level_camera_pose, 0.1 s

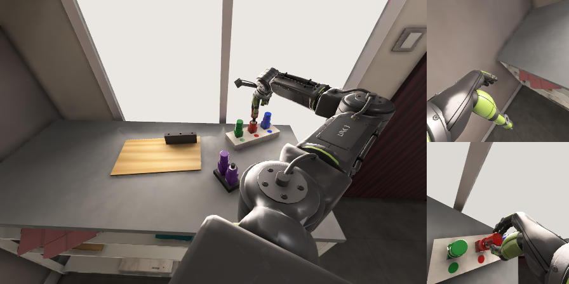R 193 423 692, 0 100 2, 19 -2 98, 25, tips 15 27 124, 24 66 125, 5 66 125, -10 43 56, -22 42 51. L -548 340 72, 0 100 0, 89 0 -46, 96, tips 15 12 123, 21 -106 124, 4 -106 125, -13 -107 122, -28 -104 102. Base. Head -63 41. Camera 571, 0 66 75, 100 0 0
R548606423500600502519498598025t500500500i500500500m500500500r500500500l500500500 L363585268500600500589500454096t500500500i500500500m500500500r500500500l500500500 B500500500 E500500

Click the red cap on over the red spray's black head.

R548610423500600501519499598010t501520494i499490497m500490496l501499500
